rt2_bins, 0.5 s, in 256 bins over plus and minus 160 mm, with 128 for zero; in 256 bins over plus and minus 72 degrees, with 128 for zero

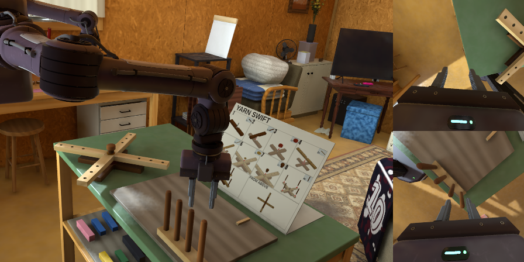R 396 -541 185, 0 0 -100, 82 -58 0, 36. L 448 386 206, 0 0 -100, -30 -95 0, 52. Base. Camera -63 -1128 647, 55 76 -36, 83 -56 9

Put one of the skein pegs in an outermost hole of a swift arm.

0 116 106 121 128 128 128 171 128 128 128 128 128 128 134 128 128 128
